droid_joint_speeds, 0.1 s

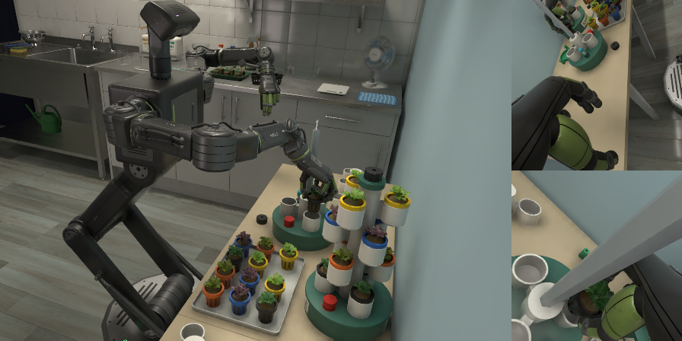R joints 96 23 -100 99 58 -68 76, 531 -9 169, 0 2 -100, 99 17 0, 46, tips 15 15 124, 23 76 125, 7 76 125, -10 43 56, -22 42 51. L joints 78 121 -69 114 134 -82 -66, 223 448 261, 0 -1 -100, -49 87 -1, 61, tips 15 -8 124, 23 -85 125, 7 -85 125, -10 -40 66, -21 -39 60. Torso joints 380. Base. Camera 649 -1027 734, -26 86 -44, 95 32 6

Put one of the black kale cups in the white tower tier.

[-0.13, 0.09, -0.09, 0.13, -0.29, 0.05, 0.13, 0.67, 0.000, 0.000, 0.000, 0.000, 0.000, 0.000, 0.000, 0.000, 0.000, 0.000, 0.000, 0.000, 0.000, 0.000, 0.000, 0.00, 0.00, 0.00, 0.00, 0.00, 0.00, 0.00, 0.36, 0.000, 0.000, 0.000, 0.000, 0.000, 0.000, 0.000, 0.000, 0.000, 0.000, 0.000, 0.000, 0.000, 0.000, 0.000, 0.000, 0.000, 0.000, 0.00]
